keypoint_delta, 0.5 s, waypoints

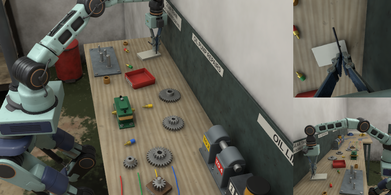R 45 765 1473, 0 100 1, 89 0 46, 4. Base. Camera 814, 0 60 80, 100 0 0

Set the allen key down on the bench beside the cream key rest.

R501510501502500500494500496 B500500500
